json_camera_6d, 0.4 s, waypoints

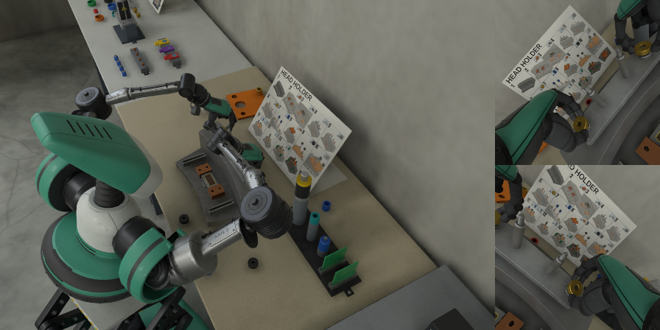R 1 10 1352, 1 67 74, 83 -41 37, 24, tips 14 29 124, 24 67 125, 6 69 125, -10 40 60, -21 39 54. L -90 -129 1477, 1 67 74, -99 11 -10, 23, tips 17 -27 124, 24 -65 124, 6 -66 125, -9 -40 60, -21 -40 54. Base. Camera 1168, -1 -67 -74
{"right": {"position": [0.001, 0.010, 1.352], "rotation": [-0.552, -0.617, 0.562, 0.834, -0.413, 0.365], "gripper": 0.024, "thumb": [0.014, 0.029, 0.124], "index": [0.024, 0.067, 0.125], "middle": [0.006, 0.069, 0.125], "ring": [-0.010, 0.040, 0.060], "little": [-0.021, 0.039, 0.054]}, "left": {"position": [-0.090, -0.129, 1.477], "rotation": [0.148, 0.733, -0.664, -0.989, 0.114, -0.096], "gripper": 0.023, "thumb": [0.017, -0.027, 0.124], "index": [0.024, -0.065, 0.124], "middle": [0.006, -0.066, 0.125], "ring": [-0.009, -0.040, 0.060], "little": [-0.021, -0.040, 0.054]}, "base": [0.000, 0.000, 0.000]}

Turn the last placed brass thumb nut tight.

{"right": {"position": [0.001, 0.009, 1.352], "rotation": [0.181, -0.727, 0.662, 0.983, 0.123, -0.134], "gripper": 0.010, "thumb": [0.016, 0.034, 0.123], "index": [0.024, 0.064, 0.125], "middle": [0.006, 0.066, 0.124], "ring": [-0.011, 0.040, 0.059], "little": [-0.020, 0.039, 0.053]}, "left": {"position": [-0.090, -0.131, 1.478], "rotation": [-0.590, 0.601, -0.539, -0.807, -0.426, 0.408], "gripper": 0.009, "thumb": [0.016, -0.033, 0.123], "index": [0.023, -0.063, 0.125], "middle": [0.006, -0.064, 0.125], "ring": [-0.009, -0.040, 0.059], "little": [-0.021, -0.040, 0.053]}, "base": [0.000, 0.000, 0.000]}
